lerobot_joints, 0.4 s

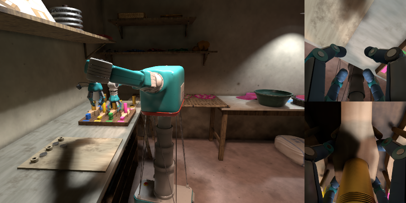R joints 80 27 -76 93 -99 85 115, 427 -37 79, 1 0 -100, -83 56 -1, 75, tips 0 -44 123, 46 0 123, 0 45 123, -44 0 123. L joints 81 90 -66 128 -73 89 55, 343 330 235, 0 -1 -100, 100 -4 0, 42, tips 0 28 123, 27 0 123, 0 -27 123, -27 0 123. Torso joints 472. Base. Camera -246 1202 499, 26 -93 -25, -96 -27 -1
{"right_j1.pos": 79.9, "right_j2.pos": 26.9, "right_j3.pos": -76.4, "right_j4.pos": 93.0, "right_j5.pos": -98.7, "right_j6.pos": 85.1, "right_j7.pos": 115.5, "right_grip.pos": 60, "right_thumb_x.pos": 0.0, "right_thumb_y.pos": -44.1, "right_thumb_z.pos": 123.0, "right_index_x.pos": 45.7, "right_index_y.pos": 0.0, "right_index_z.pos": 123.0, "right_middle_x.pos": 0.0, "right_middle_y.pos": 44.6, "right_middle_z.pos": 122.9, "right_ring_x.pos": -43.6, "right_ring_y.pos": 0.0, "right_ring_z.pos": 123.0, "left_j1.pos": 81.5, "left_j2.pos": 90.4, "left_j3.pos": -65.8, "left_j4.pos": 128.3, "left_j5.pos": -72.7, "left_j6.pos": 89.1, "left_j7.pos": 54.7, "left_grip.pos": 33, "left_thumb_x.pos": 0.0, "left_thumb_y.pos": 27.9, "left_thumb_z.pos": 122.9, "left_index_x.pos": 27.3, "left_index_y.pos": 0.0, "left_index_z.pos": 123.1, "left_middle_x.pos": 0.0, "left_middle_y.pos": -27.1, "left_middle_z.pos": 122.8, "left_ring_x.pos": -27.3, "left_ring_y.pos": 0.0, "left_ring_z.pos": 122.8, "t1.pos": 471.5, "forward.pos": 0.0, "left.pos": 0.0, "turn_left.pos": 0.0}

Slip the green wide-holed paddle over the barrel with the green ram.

{"right_j1.pos": 79.1, "right_j2.pos": 26.6, "right_j3.pos": -77.0, "right_j4.pos": 92.7, "right_j5.pos": -99.6, "right_j6.pos": 84.3, "right_j7.pos": 115.4, "right_grip.pos": 48, "right_thumb_x.pos": 0.0, "right_thumb_y.pos": -26.1, "right_thumb_z.pos": 119.9, "right_index_x.pos": 15.7, "right_index_y.pos": -1.0, "right_index_z.pos": 116.0, "right_middle_x.pos": -1.0, "right_middle_y.pos": 15.6, "right_middle_z.pos": 115.9, "right_ring_x.pos": -14.6, "right_ring_y.pos": -1.0, "right_ring_z.pos": 115.0, "left_j1.pos": 81.5, "left_j2.pos": 90.4, "left_j3.pos": -65.8, "left_j4.pos": 128.3, "left_j5.pos": -72.7, "left_j6.pos": 89.1, "left_j7.pos": 54.7, "left_grip.pos": 33, "left_thumb_x.pos": 0.0, "left_thumb_y.pos": 28.0, "left_thumb_z.pos": 122.9, "left_index_x.pos": 27.1, "left_index_y.pos": 0.0, "left_index_z.pos": 122.9, "left_middle_x.pos": 0.0, "left_middle_y.pos": -27.0, "left_middle_z.pos": 122.8, "left_ring_x.pos": -27.1, "left_ring_y.pos": 0.0, "left_ring_z.pos": 122.8, "t1.pos": 471.5, "forward.pos": 0.0, "left.pos": 0.0, "turn_left.pos": 0.0}
